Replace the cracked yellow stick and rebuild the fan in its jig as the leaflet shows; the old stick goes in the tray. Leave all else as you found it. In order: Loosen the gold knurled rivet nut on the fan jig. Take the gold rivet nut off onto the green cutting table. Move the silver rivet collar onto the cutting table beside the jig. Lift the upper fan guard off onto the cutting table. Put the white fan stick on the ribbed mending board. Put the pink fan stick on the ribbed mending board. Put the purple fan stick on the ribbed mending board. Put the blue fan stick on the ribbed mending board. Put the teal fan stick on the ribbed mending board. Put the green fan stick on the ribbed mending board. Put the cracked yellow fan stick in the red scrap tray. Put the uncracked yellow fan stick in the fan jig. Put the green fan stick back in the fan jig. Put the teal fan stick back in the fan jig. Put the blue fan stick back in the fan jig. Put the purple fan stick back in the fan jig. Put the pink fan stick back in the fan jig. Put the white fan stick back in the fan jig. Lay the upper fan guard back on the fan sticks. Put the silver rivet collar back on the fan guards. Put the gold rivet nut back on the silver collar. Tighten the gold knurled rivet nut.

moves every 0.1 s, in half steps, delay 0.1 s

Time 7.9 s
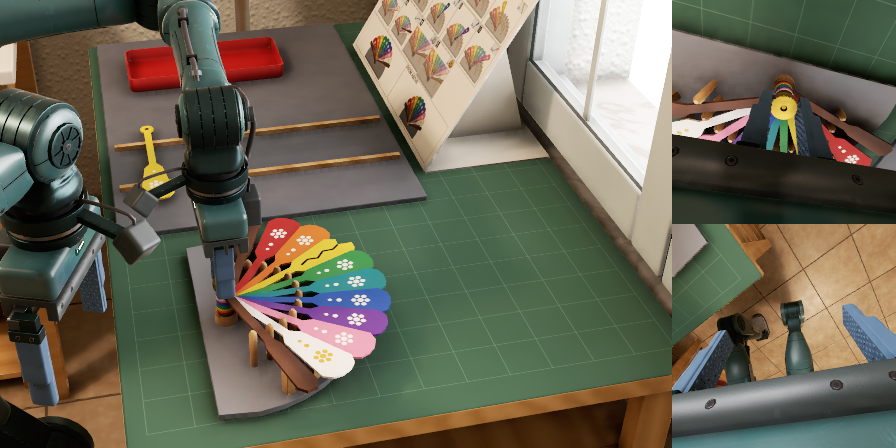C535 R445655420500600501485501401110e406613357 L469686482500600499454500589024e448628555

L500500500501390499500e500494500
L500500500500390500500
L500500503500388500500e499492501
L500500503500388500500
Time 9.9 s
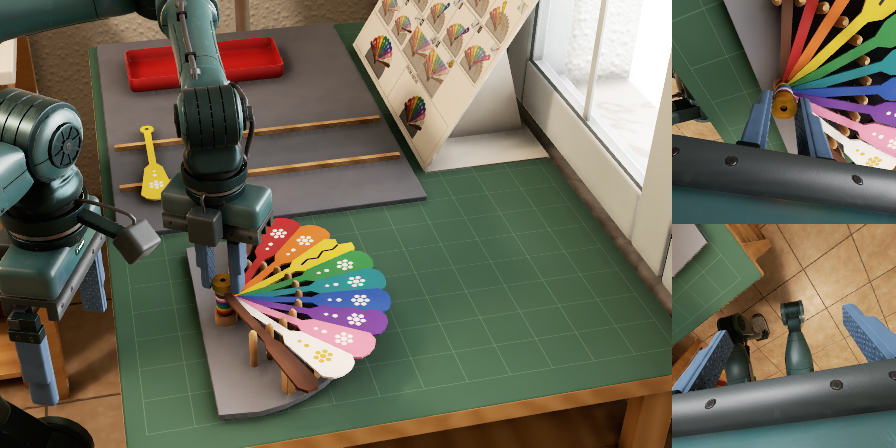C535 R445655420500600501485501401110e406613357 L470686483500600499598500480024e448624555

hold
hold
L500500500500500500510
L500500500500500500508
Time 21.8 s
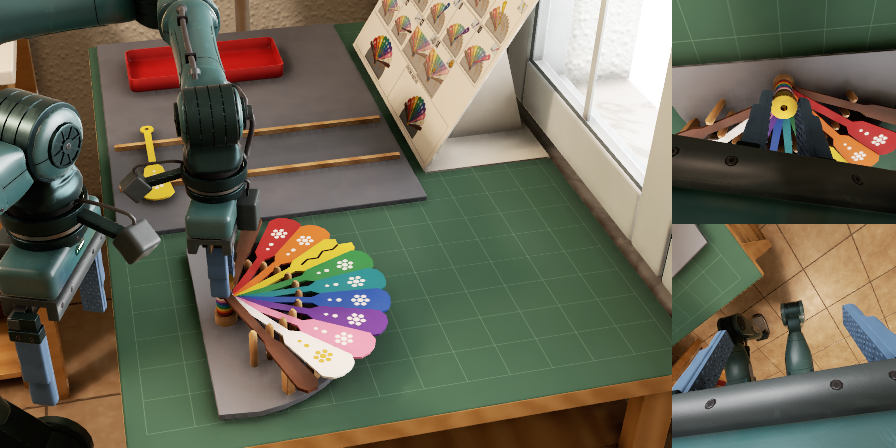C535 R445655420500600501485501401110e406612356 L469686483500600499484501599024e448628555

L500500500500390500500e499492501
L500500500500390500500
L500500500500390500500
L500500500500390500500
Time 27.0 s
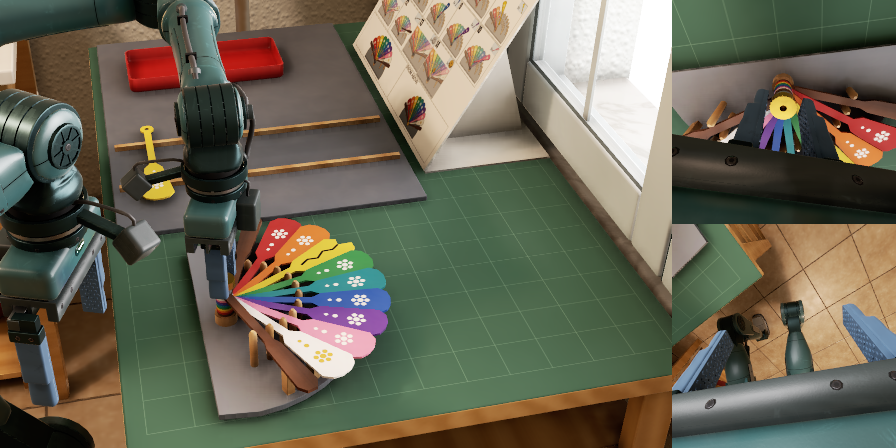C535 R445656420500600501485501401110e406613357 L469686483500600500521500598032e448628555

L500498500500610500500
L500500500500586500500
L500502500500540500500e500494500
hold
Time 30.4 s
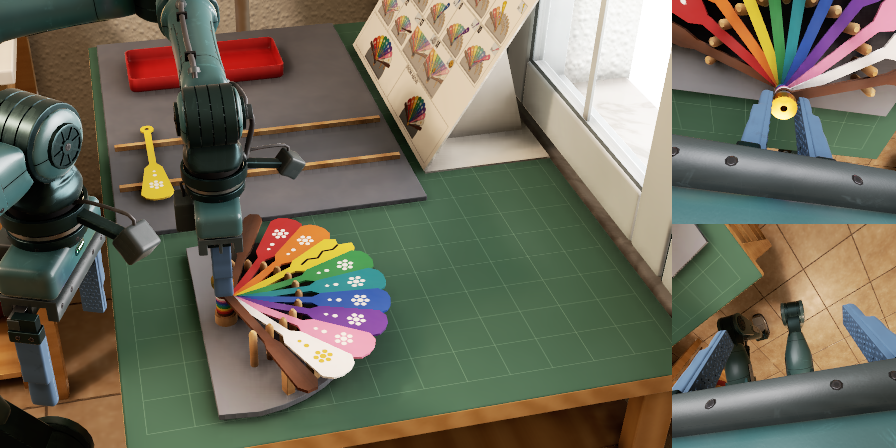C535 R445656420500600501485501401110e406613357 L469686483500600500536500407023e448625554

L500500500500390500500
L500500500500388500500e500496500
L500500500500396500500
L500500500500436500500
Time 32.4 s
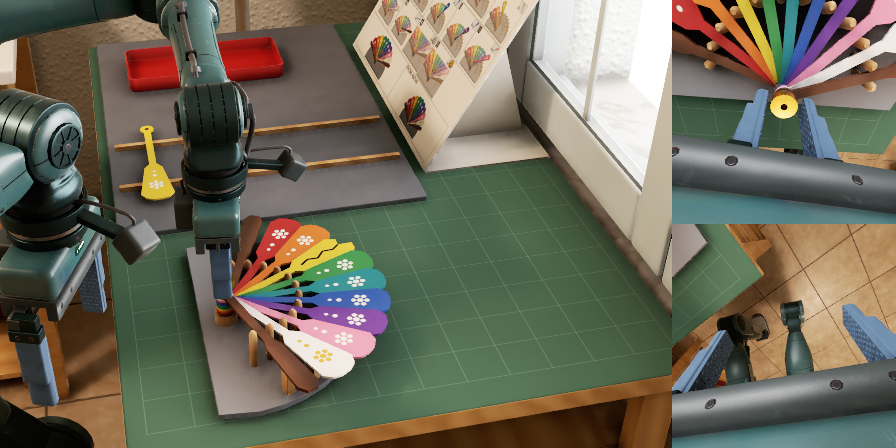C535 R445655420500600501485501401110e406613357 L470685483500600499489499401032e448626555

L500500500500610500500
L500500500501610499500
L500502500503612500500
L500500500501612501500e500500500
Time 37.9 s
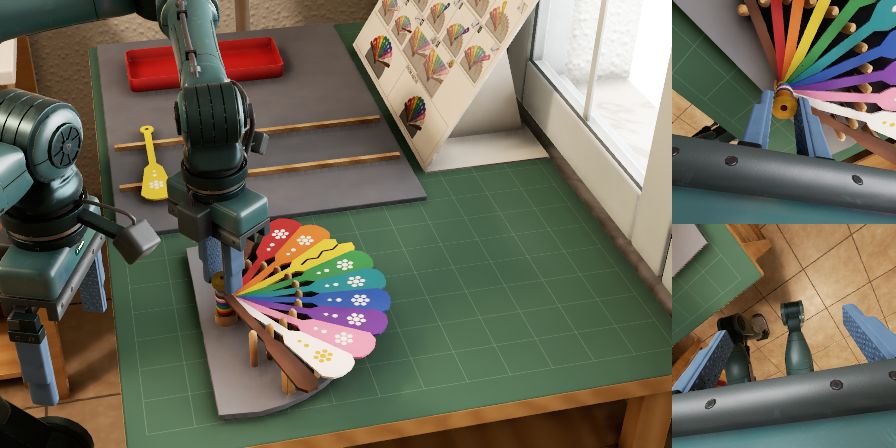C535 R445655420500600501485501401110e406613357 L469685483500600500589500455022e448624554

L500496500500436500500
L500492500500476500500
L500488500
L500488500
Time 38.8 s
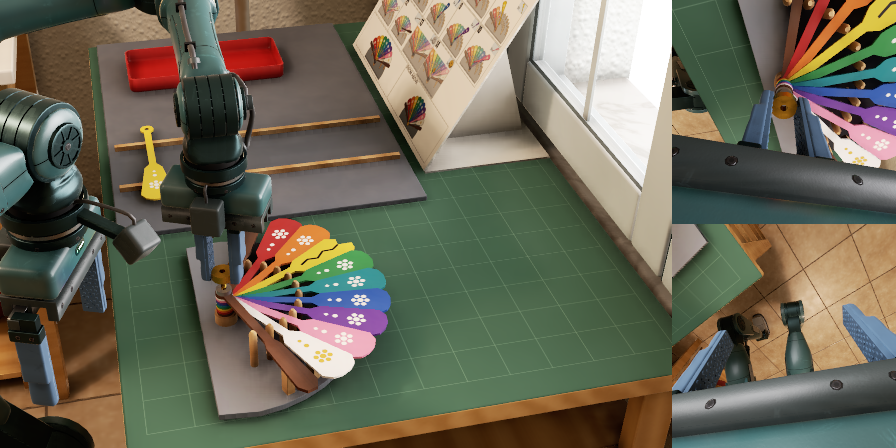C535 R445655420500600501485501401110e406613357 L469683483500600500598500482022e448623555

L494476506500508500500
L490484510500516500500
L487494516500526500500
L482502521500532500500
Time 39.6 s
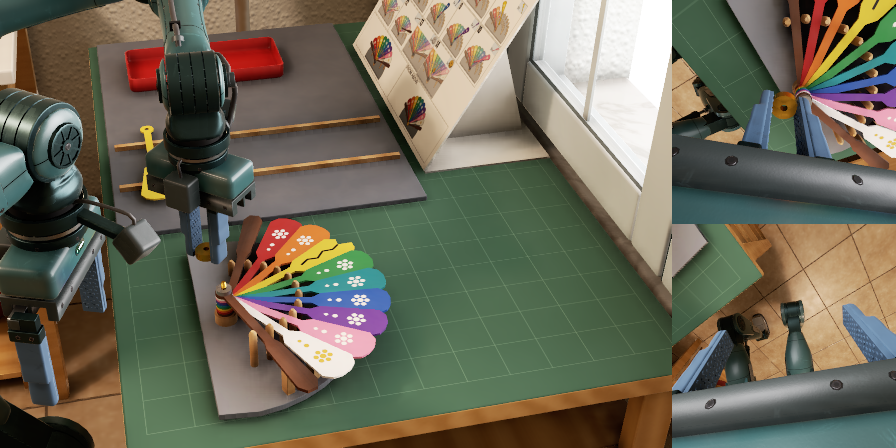C535 R445655420500600501485501401110e406613357 L463680489500600500586500448022e444623563

L479508524500536500500e487500524
L478508523500536500500e486500526
L479508521500534503500
L480506523500536503500
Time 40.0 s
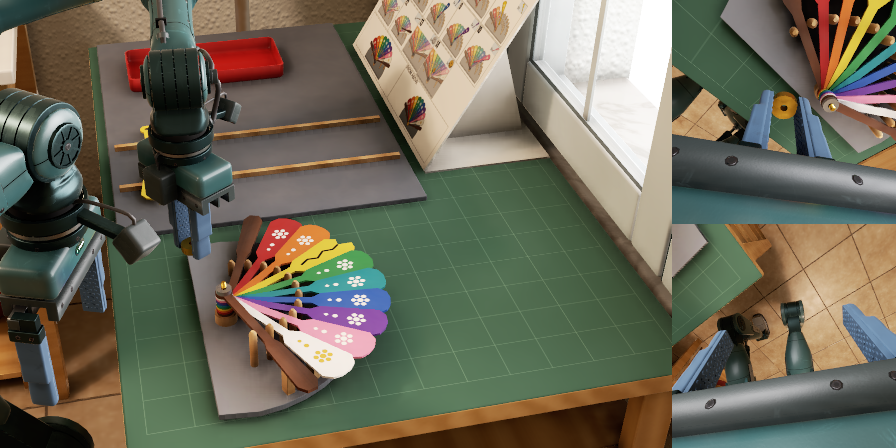C535 R445656420500600501485501401110e406613357 L459682494500600500568499427022e441623568

L479506524500536500500
L478508523500534500500
L479508521500536500500
L479508521500534500500
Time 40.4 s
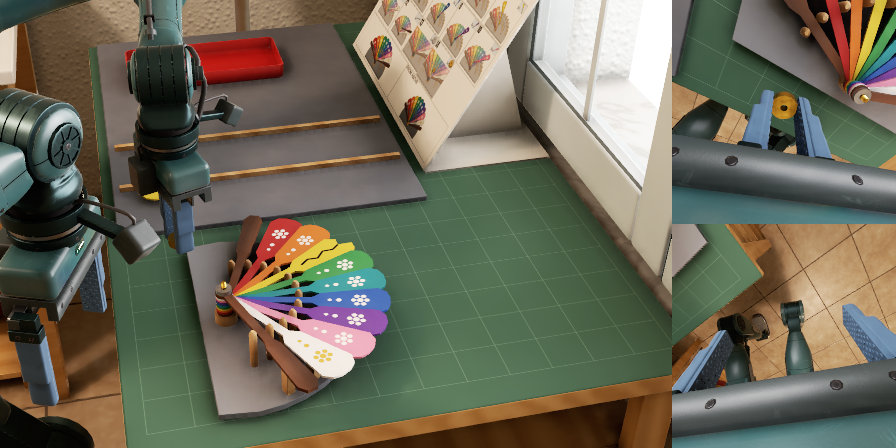C535 R445655420500600501485501401110e406613357 L454683499500600499546500411022e438624574

L482512518501530501500
L487518516501524501500
L493538510500514500500
L494556506500506500500
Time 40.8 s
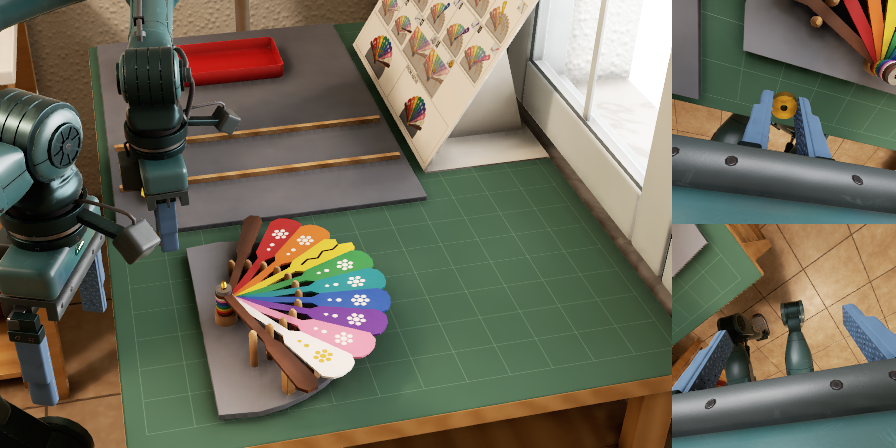C535 R445655420500600501485501401110e406613357 L451687503500600500526500404022e436627577

L496562501
L499556499
L500540500e503510497
L500524500
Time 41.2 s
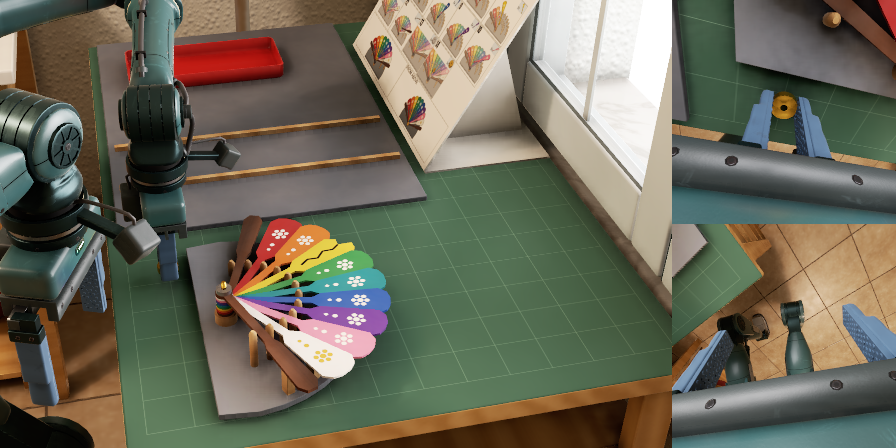C535 R445655420500600501485501401110e406613357 L450699503499600500525500403022e436632576

L500510500
hold
hold
L500502500500502500510
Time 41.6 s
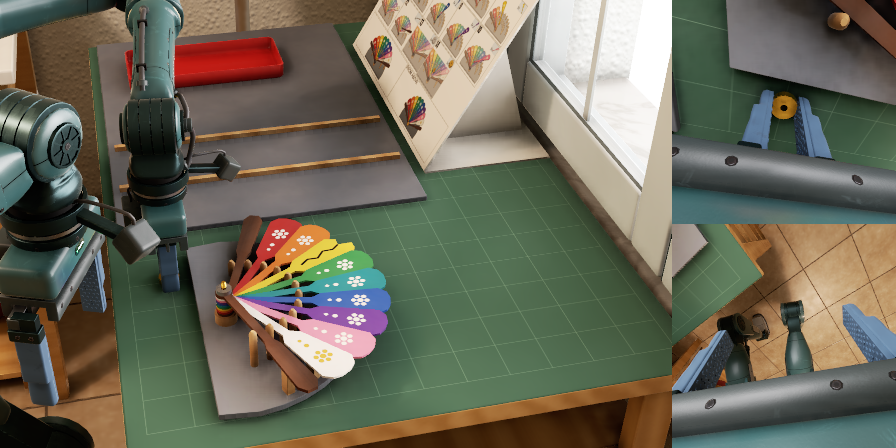C535 R445655420500600501485501401110e406613357 L450701503500600500525500403022e437632576

L500502500500502500508
hold
hold
L500496500
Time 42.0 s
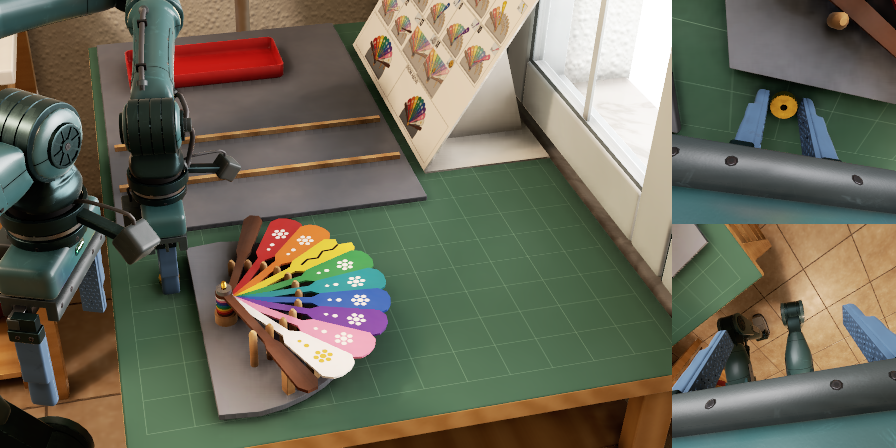C535 R445655420500600501485501401110e406613357 L450701503500600500524500403030e436632576

L500484500
L501462499
L501442499
L510434490
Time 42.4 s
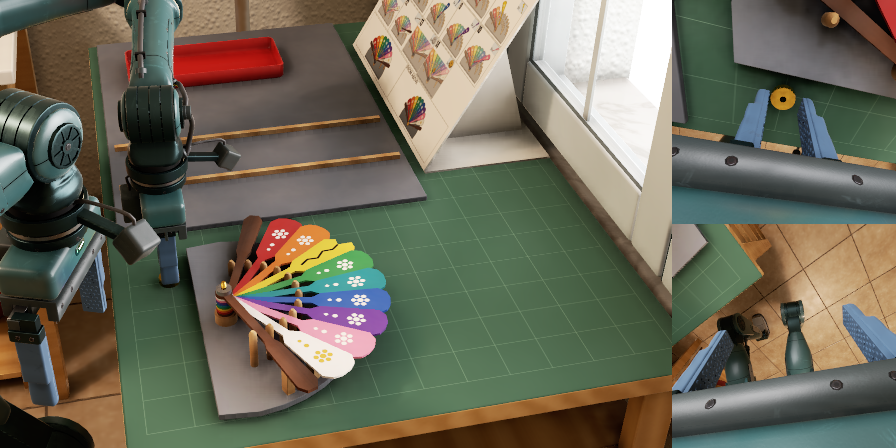C535 R445655420500600501485501401110e406613357 L451694503500600500524499403030e436629577

L524440476
L538448459
L552454445500498500500
L556462440
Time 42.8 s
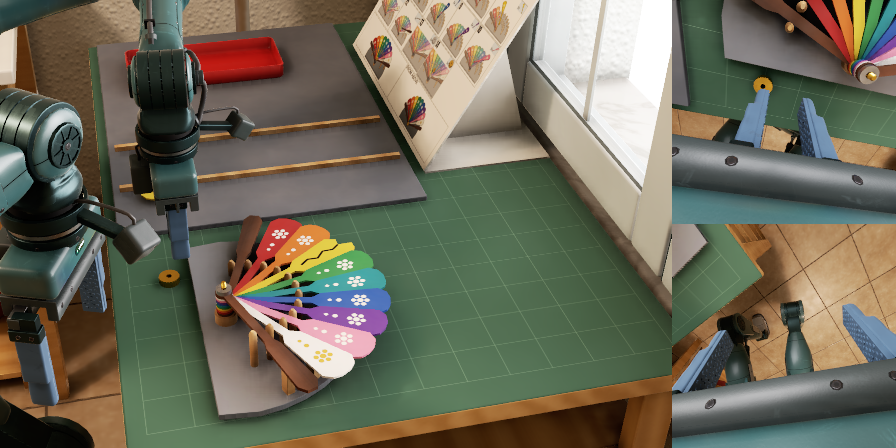C535 R445655420500600501485501401110e406613357 L458682495500600500525500403030e441624568

L553468440e532478433
L544482450
L534500463
L522516477
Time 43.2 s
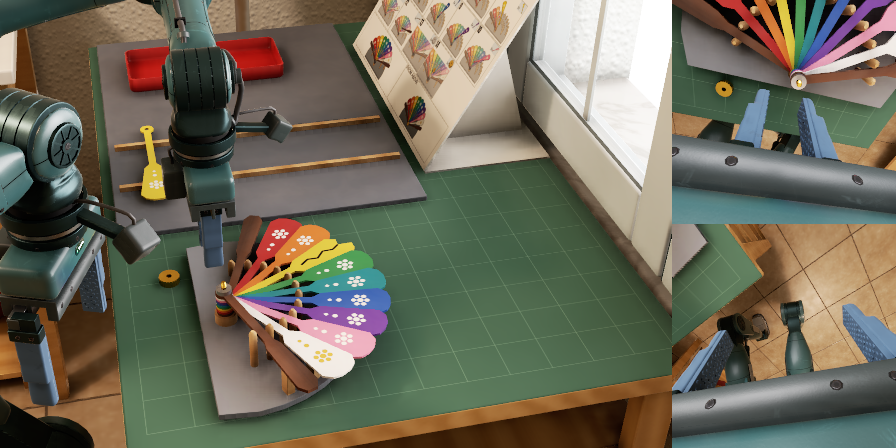C535 R445655420500600501485501401110e406613357 L467677485499600500525500403030e446621558

L511524489
L503522497
hold
hold
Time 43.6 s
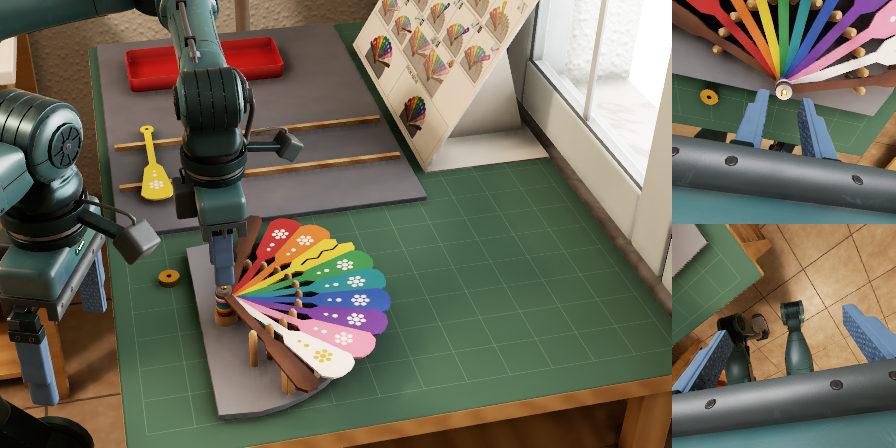C535 R445655420500600501485501401110e406613357 L469681483500600499525500403030e448624555

L500500500
hold
L500504500
L500512500503500500500
L503522500506500500500
L503528500506500500500
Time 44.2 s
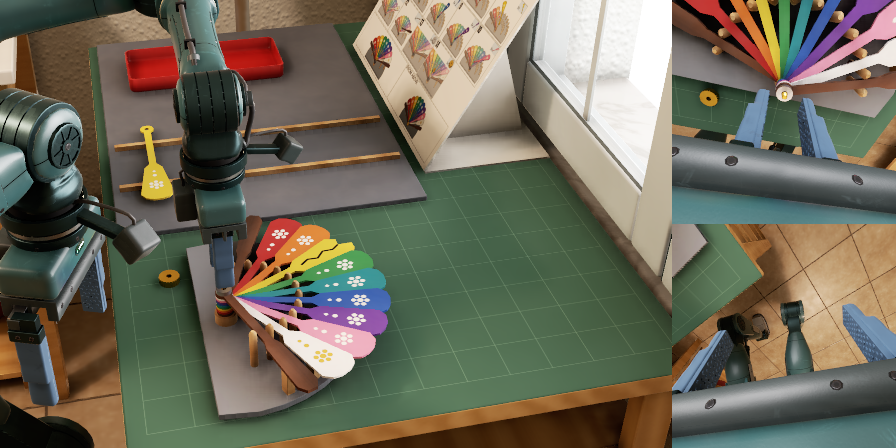C535 R445655420500600501485501401110e406613357 L469683483500600501525501403030e448624554

L500528500504500501500
L500520500
L500510500
hold
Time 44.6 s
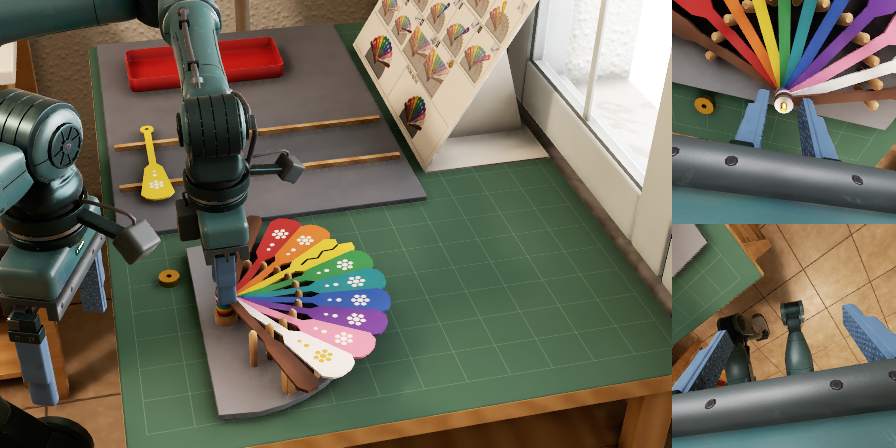C535 R445655420500600501485501401110e406613357 L470688483499600503525503403030e449626553

hold
L500506500500500500470
hold
hold
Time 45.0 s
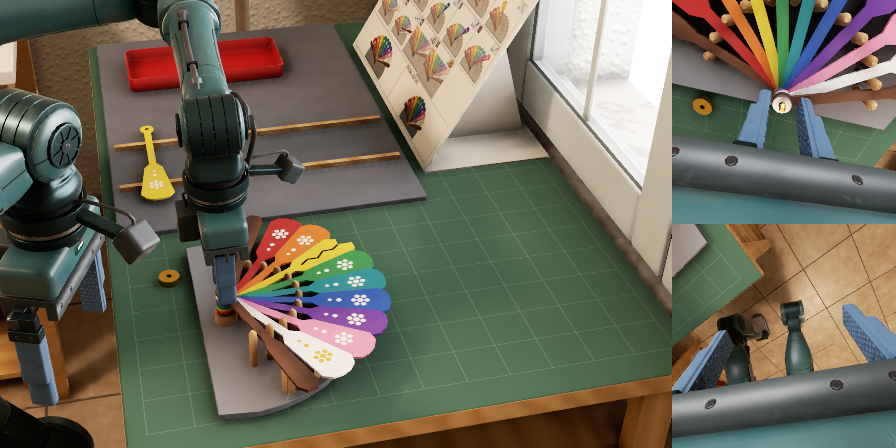C535 R445655420500600501485501401110e406613357 L470688482500600503525503403020e449626553

hold
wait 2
L500492503
L499476504
L497458506
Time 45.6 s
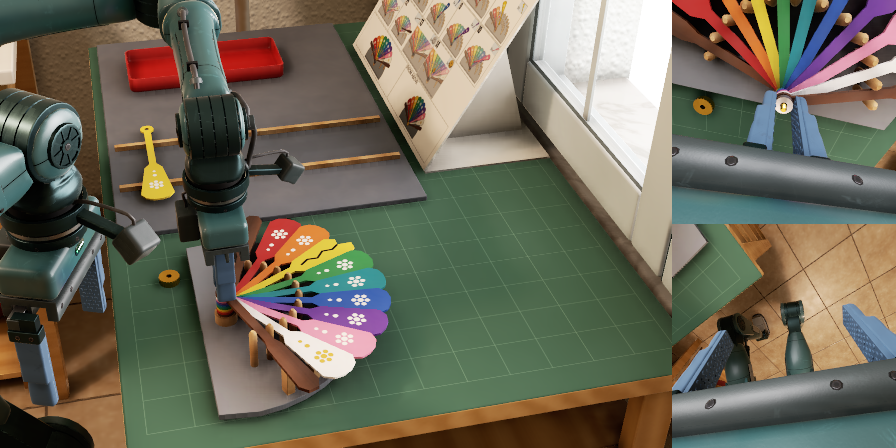C535 R445655420500600501485501401110e406613357 L470687483499600503525503403017e449625553

L490454513e492472517
L479470530
L468492550499500501500
L454508567
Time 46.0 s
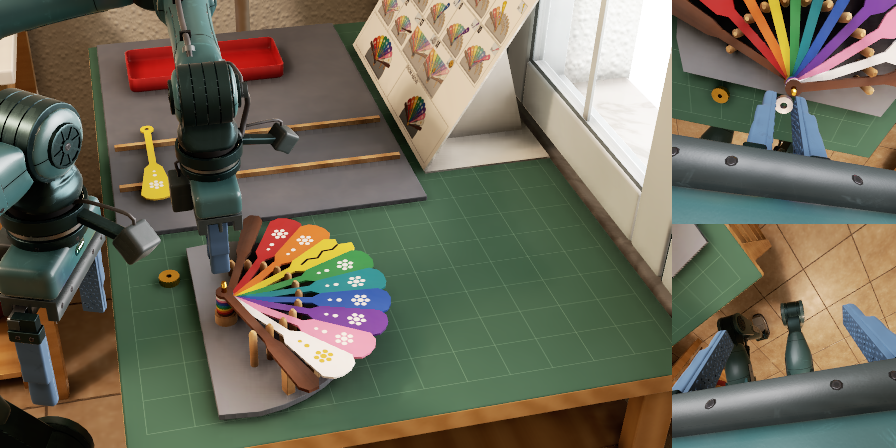C535 R445655420500600501485501401110e406613357 L466679488500600503525503403017e445622560

L445514578497500500500
L442516584497500500500
L444518580
L451522570499500501500
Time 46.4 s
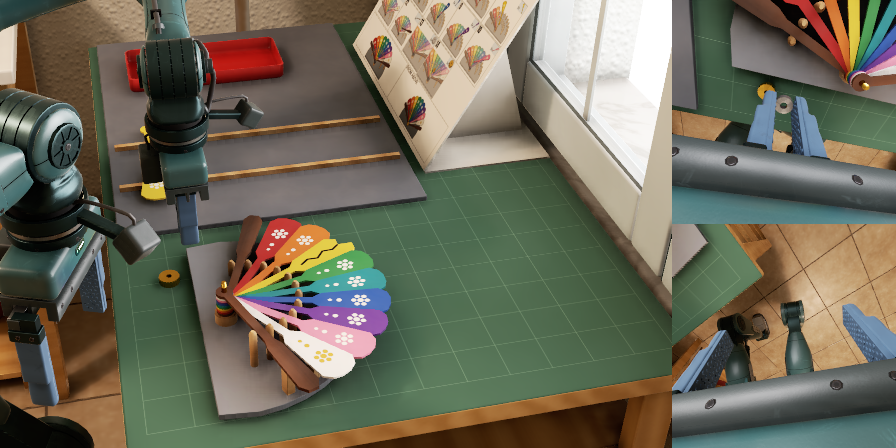C535 R445655420500600501485501401110e406613357 L455682505500600501525500403017e434625579

L461526557
L475544537
L487560518e486518514
L496560507e499516504
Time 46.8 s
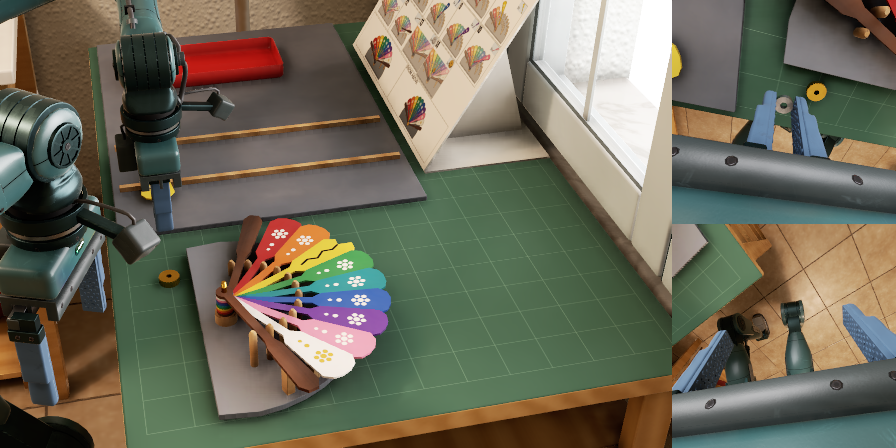C535 R445655420500600501485501401110e406613357 L448689515500600500525500403017e426628587

L499552501e501516499
L500538500
L501524499
hold
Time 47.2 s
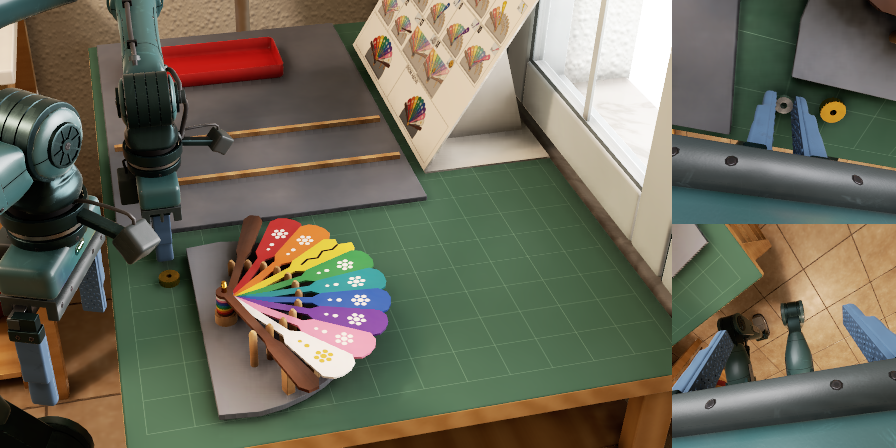C535 R445655420500600501485501401110e406613357 L447701516500600500525500403017e427632586

L500502500
hold
hold
L500502500500502500510
L500502500500500500505
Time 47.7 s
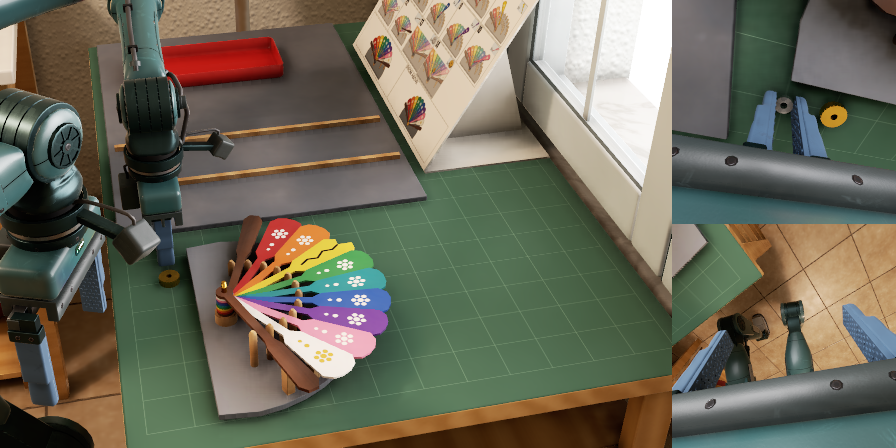C535 R445655420500600501485501401110e406613357 L447701516500600500524500403021e427632586

L500500500
hold
L500492500
L500478500
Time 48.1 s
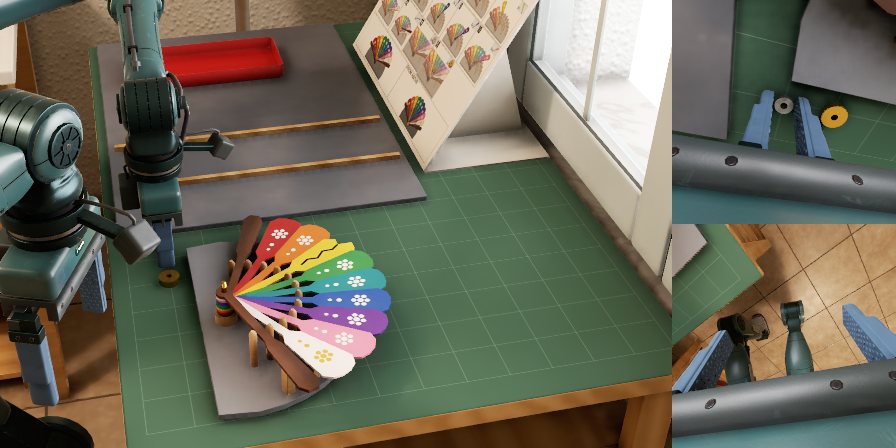C535 R445655420500600501485501401110e406613357 L447701516500600500525500403022e427632586

L501456499499502499500
L503434497
L506430491500506500500
L511442483501514501500
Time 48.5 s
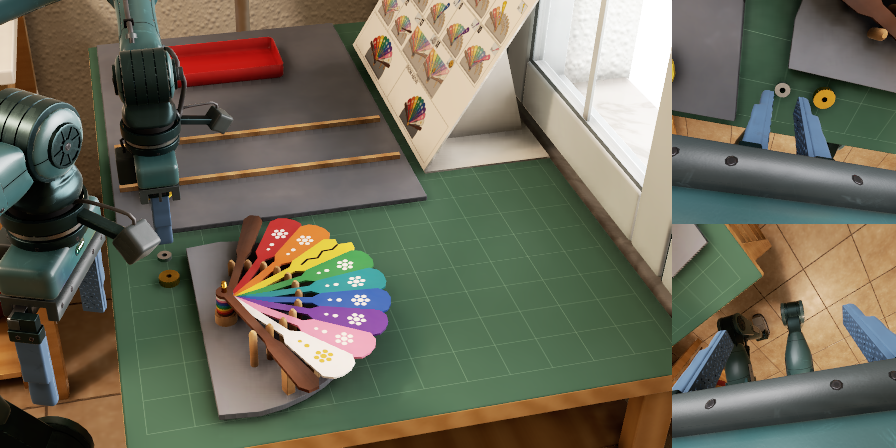C535 R445655420500600501485501401110e406613357 L448688515501600500523499403022e426628587

L518462473501522501500
L525478466500530500500
L527488462500534500500e534488463
L529490459500534500500e534486460
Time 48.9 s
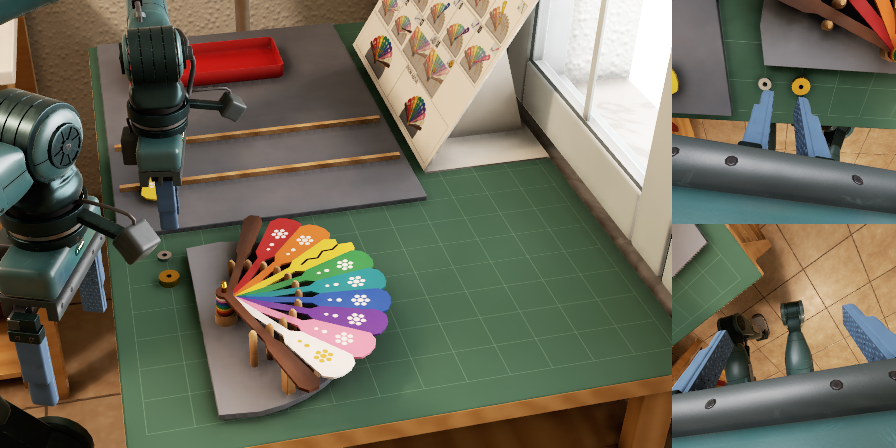C535 R445655420500600501485501401110e406613357 L452682509500600500505500400022e431625582

L529490456500534500500
L528490457500536500500
L529488459500536500500
L529488459500536500500
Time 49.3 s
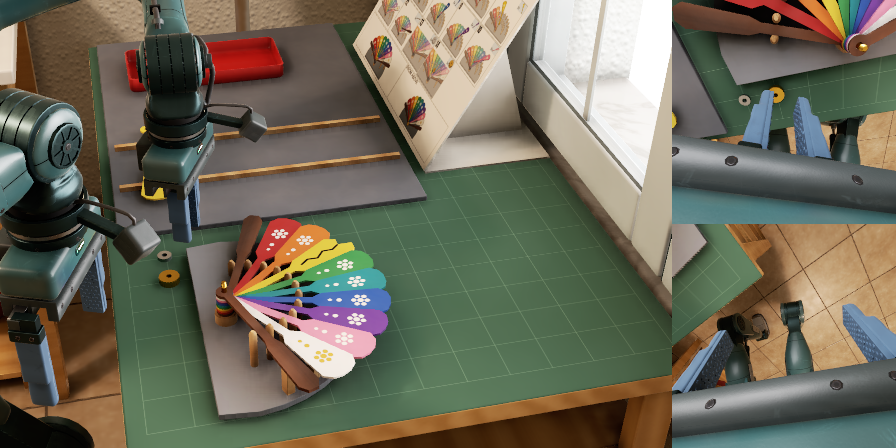C535 R445655420500600501485501401110e406613357 L459679498500600500474500403022e440623571

L528490457500536500500
L528490457500536500500
L529490459499534499500
L529490459499534499500
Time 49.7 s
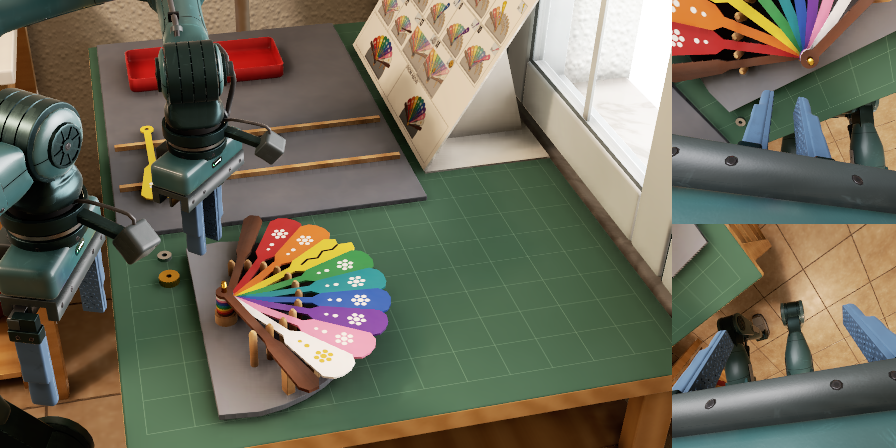C535 R445655420500600501485501401110e406613357 L465677489500600500449500414022e445622561

L528488457500536500500
L528488457500536500500
L529490459500534500500e515492453
L528494460501534499500e512492456
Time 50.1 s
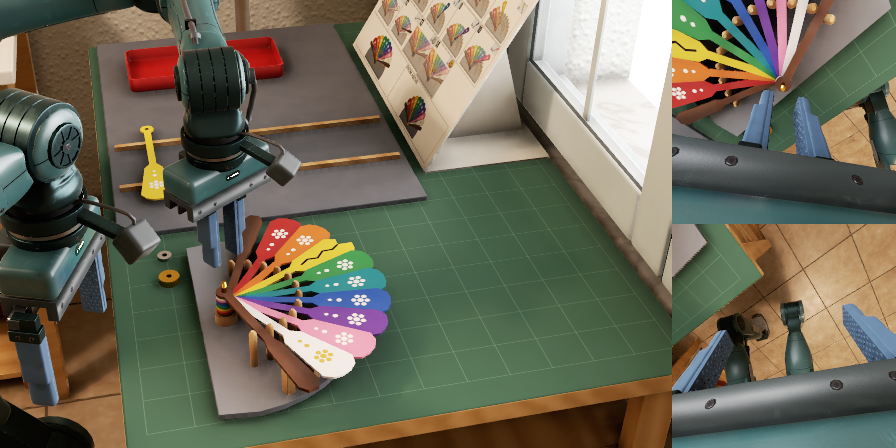C535 R445655420500600501485501401110e406613357 L472675480499600500428499431022e449622551

L522506469500528497500e510500465
L517526477499520499500
L511538486500512500500
L504536493
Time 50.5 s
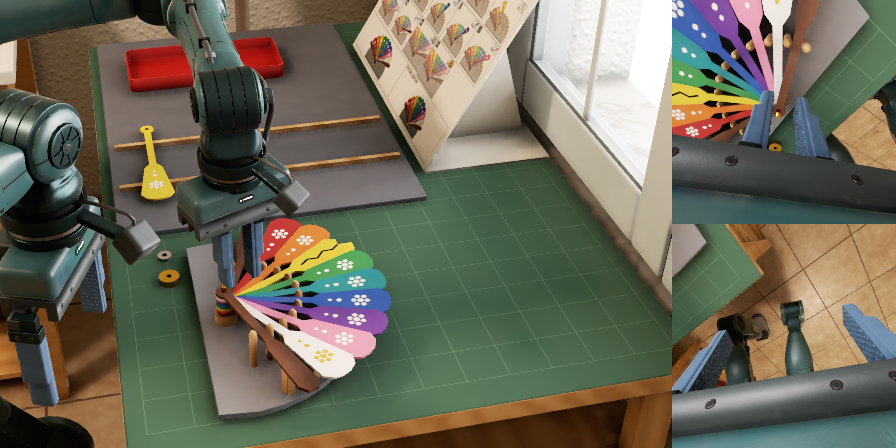C535 R445655420500600501485501401110e406613357 L476679474500600500418500443022e451624545

L501526499
L500512500499500499500
hold
hold
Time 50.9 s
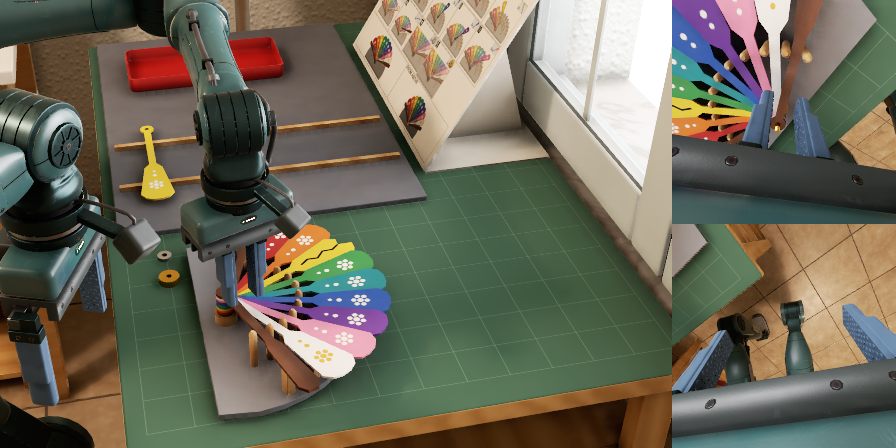C535 R445655420500600501485501401110e406613357 L476683474500600500417500444022e451625545

L500506500
L499514499
L497524500500498500500
L497528500
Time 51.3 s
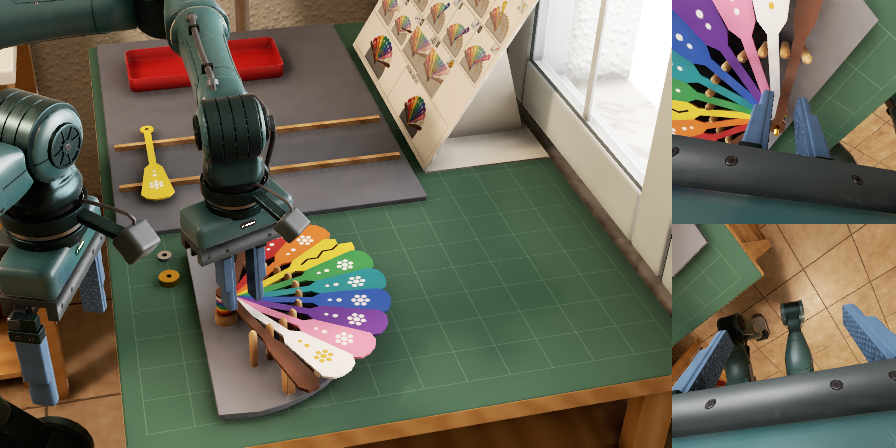C535 R445655420500600501485501401110e406613357 L475686474500600500418500443022e451627545

L500524500
L500514500
L500506500
hold
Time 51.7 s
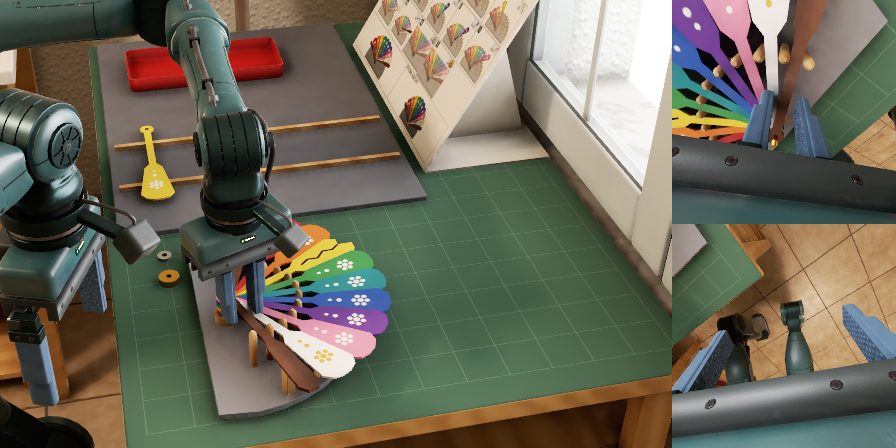C535 R445655420500600501485501401110e406613357 L475689474500600500418500443022e451629545

L500502500500500500478
hold
hold
hold
hold
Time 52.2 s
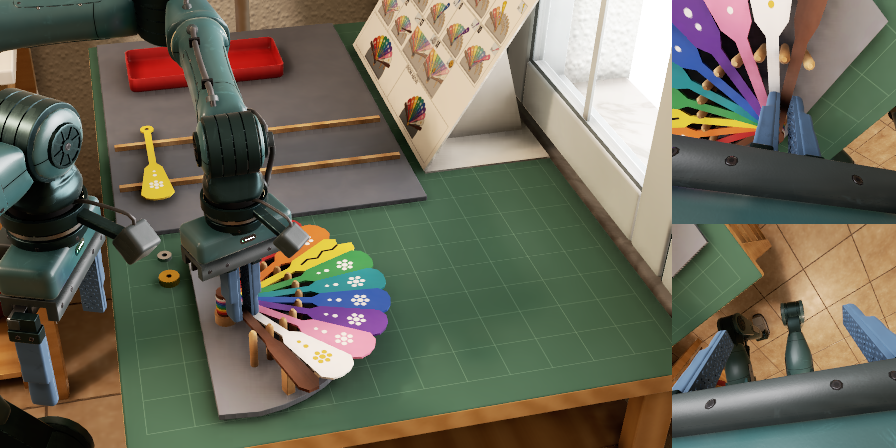C535 R445655420500600501485501401110e406613357 L475689474501600500418500443009e451629545

hold
L500488500
L500470500
L496452499500502500500
L486446497500506500500e497468503
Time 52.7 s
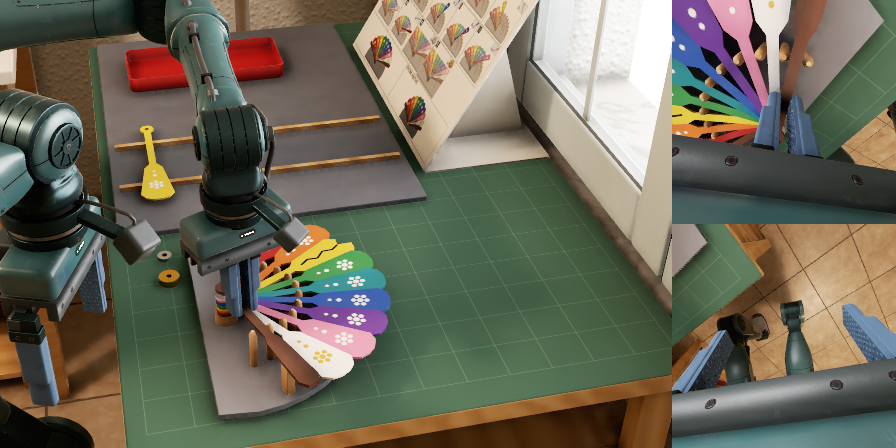C535 R445655420500600501485501401110e406613357 L475686474500600500418500443009e451627545

L469464497500514500500
L450490496500524503500
L436504493500532503500
L429508492500534500500
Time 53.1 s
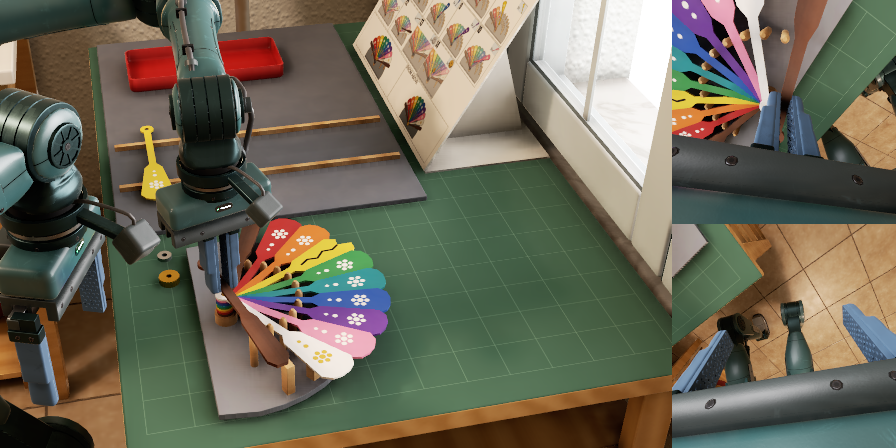C535 R445655420500600501485501401110e406613357 L467679473500600500411500455009e450624547

L436512493500530500500
L452520495500522500500
L470546496499512501500e501516499
L484570499499506501500
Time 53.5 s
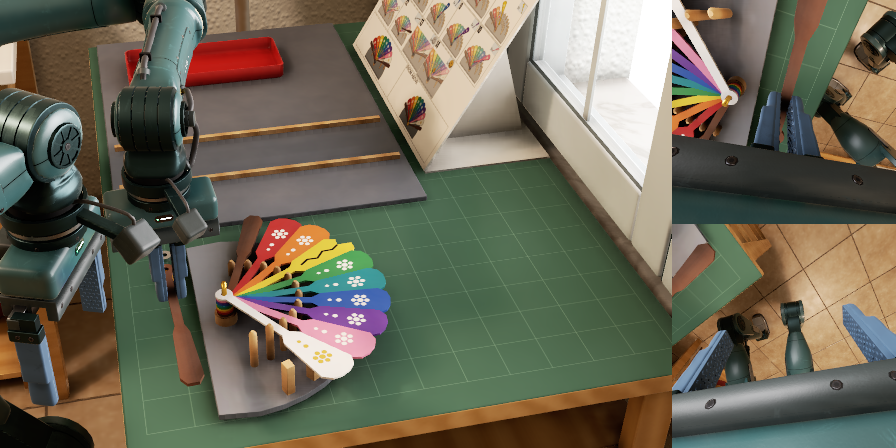C535 R445655420500600501485501401110e406613357 L455683472501600500403500474009e450626547

L494578500
L500574500500502500500
L500554500
L500530500
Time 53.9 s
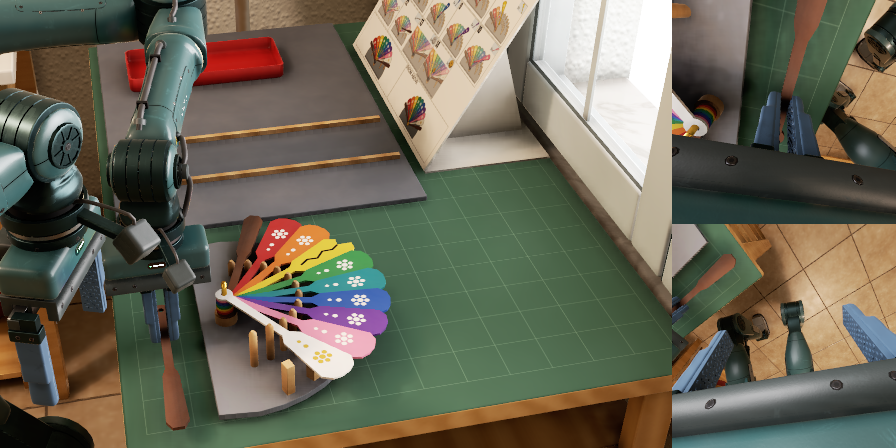C535 R445655420500600501485501401110e406613357 L454699472500600500403500476009e451634546

L500512500
L500504500
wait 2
L500502500500500500513
hold
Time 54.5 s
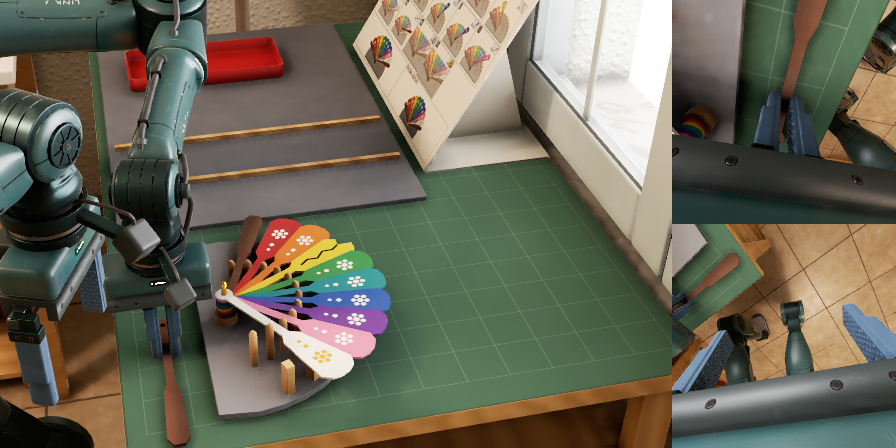C535 R445655420500600501485501401110e406613357 L454701471500600500403500476009e451635546

hold
hold
hold
hold
L497494500
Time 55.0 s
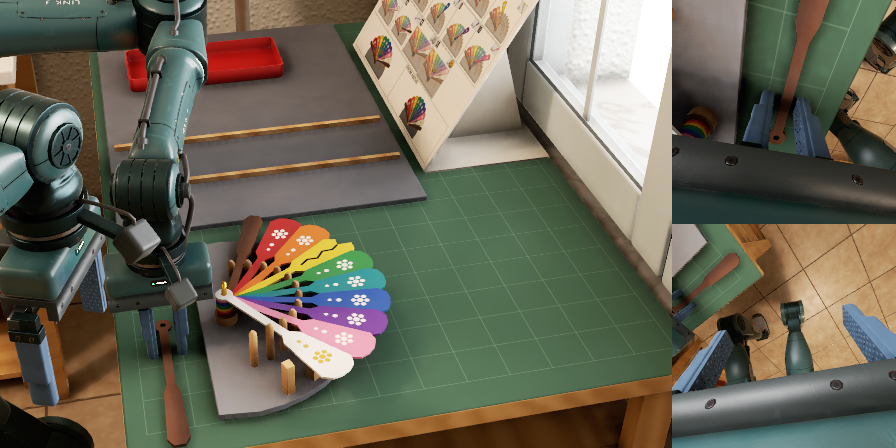C535 R445655420500600501485501401110e406613357 L454701472500600500403500476021e451635546

L497482500
L500456500
L501428501
L503418500500498500500e499452501
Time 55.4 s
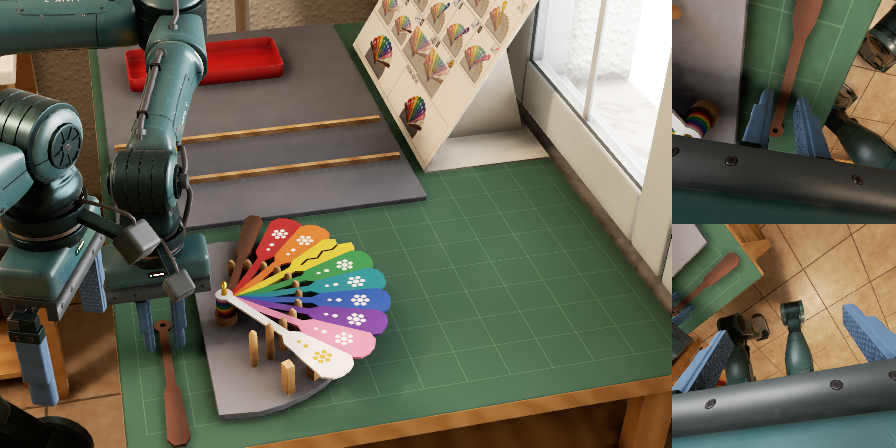C535 R445655420500600501485501401110e406613357 L454697472500600500403500476022e451632546

L506428500500494500500
L516446501500488500500
L527470504501482501500
L538486507501474501500
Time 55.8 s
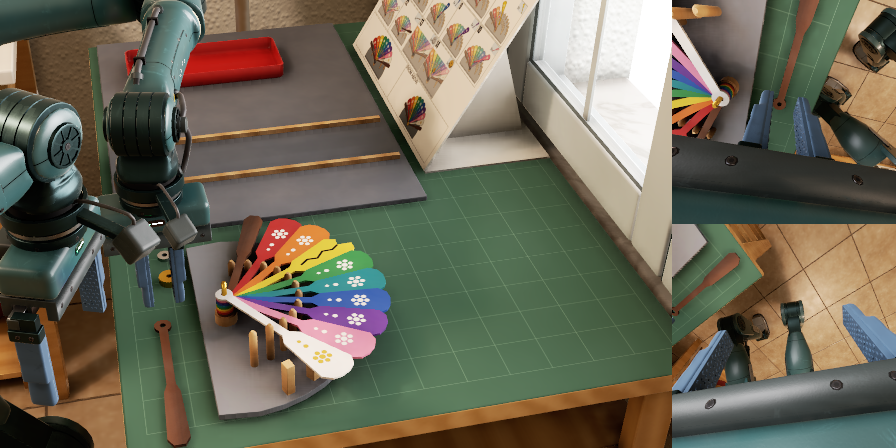C535 R445655420500600501485501401110e406612357 L455681472500600499404500471022e450624547

L545494508500468500500
L548494508500466500500
L548494508500464500500
L548494508501464499500
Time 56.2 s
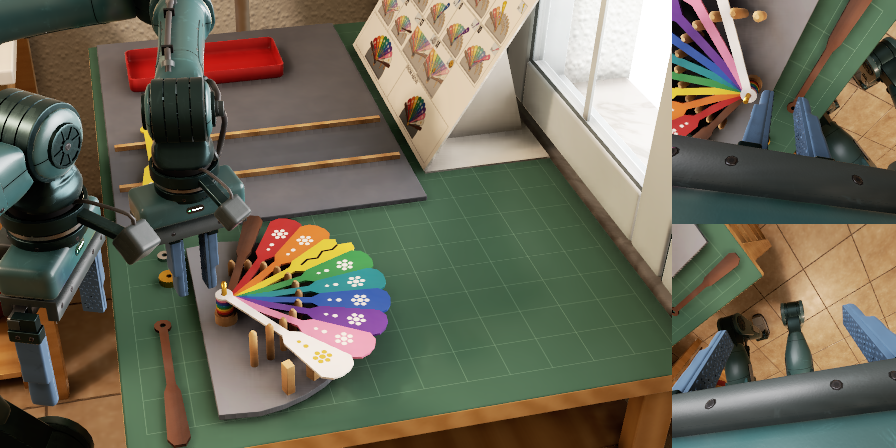C535 R445655420500600501485501401110e406612357 L466678474499600500415499448022e450623547

L548496508501466499500
L542502505499470499500
L530512504499478499500
L518522504501486499500
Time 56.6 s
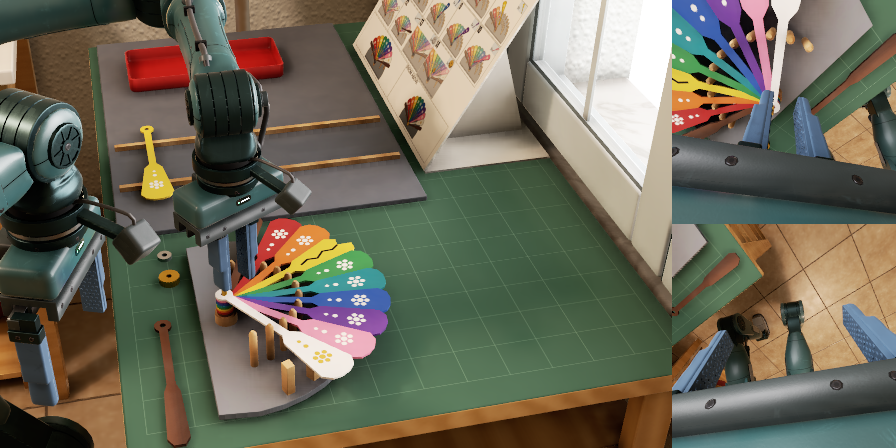C535 R445655420500600501485501401110e406612357 L475678475500600500429499430022e450624546

L510528501e501506496
L503524500500498500500e500504500
L500510500
hold
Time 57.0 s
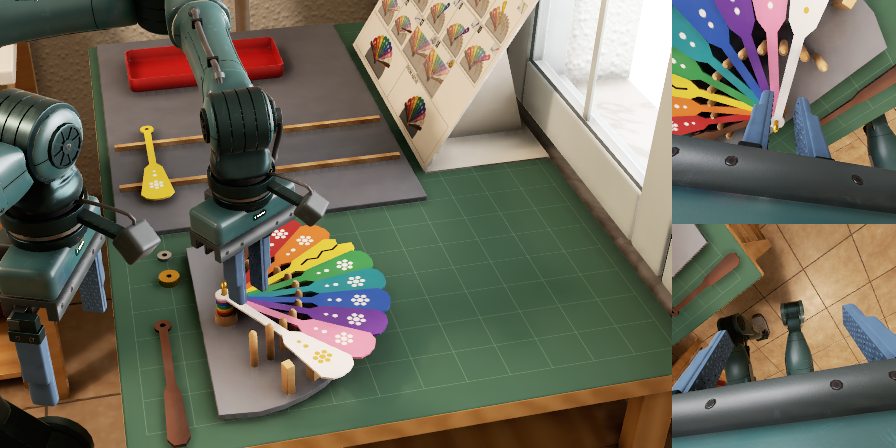C535 R445655420500600501485501401110e406613357 L477683475500600500434500425022e451625546

L500500500
hold
L500508500
L500522500
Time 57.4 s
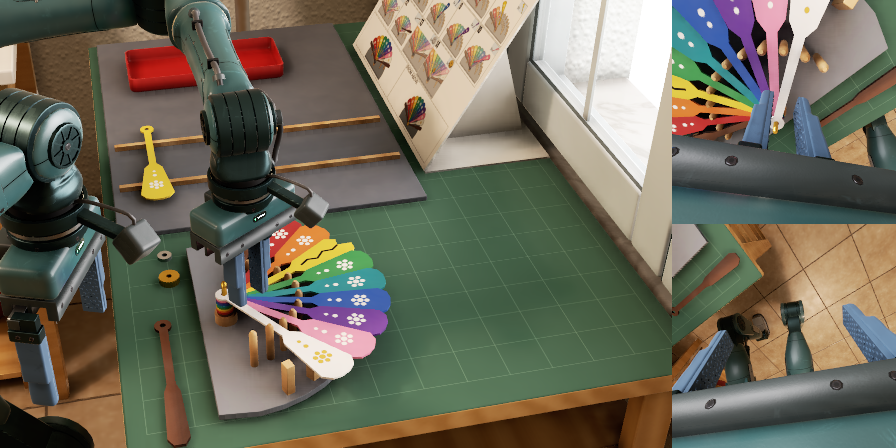C535 R445655420500600501485501401110e406613357 L477684475500600500434500425022e451626546

L500530500
L499528499
L497518500
hold
